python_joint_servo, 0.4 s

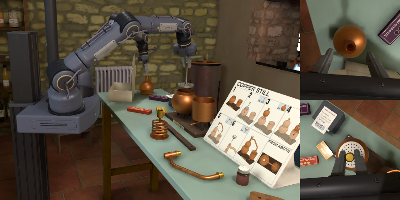R joints -25 59 13 43 -17 66 154, 626 127 299, 22 38 -90, 86 -50 0, 16. L joints 32 40 -36 59 21 64 122, 426 660 163, 16 2 -99, 10 -100 0, 66. Torso joints 581. Base. Camera 380 -1440 546, 4 96 -27, 100 -3 3
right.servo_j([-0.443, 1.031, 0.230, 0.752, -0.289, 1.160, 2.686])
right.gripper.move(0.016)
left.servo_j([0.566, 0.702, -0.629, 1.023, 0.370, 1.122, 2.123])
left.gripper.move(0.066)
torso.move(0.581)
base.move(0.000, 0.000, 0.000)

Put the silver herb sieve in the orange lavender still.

right.servo_j([-0.438, 1.031, 0.222, 0.783, -0.292, 1.135, 2.687])
right.gripper.move(0.000)
left.servo_j([0.566, 0.702, -0.629, 1.023, 0.370, 1.123, 2.123])
